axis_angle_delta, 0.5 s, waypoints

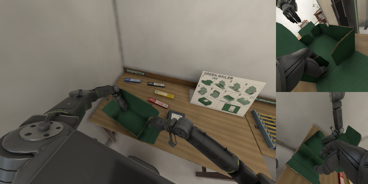R 343 19 151, 2 11 -99, 18 98 11, 36, tips 13 15 105, 17 64 105, 3 64 105, -10 64 102, -23 66 91. L 435 313 18, -11 1 -99, 26 97 -2, 0, tips 15 -34 104, 17 -44 106, 7 -42 103, -10 -38 100, -23 -39 92. Base. Head 24 49. Camera 120 30 731, 60 26 -76, 40 -92 0

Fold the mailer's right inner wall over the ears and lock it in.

right position: 0.1 0.1 0.0; rotation: -0.67 0.74 0.01 0.1; gripper: 3.6; thumb: -0.1 0.0 0.0; index: 0.0 0.0 0.0; middle: 0.0 0.0 0.0; ring: 0.0 0.0 0.0
left position: -0.4 0.0 -1.1; rotation: -0.07 1.00 -0.01 0.1; thumb: 0.4 -3.6 -2.3; index: -0.1 2.2 -1.2; middle: -0.2 0.9 -0.5; ring: 0.1 0.1 0.0; little: 0.0 0.0 0.0
base: 0.0 0.0 0.0
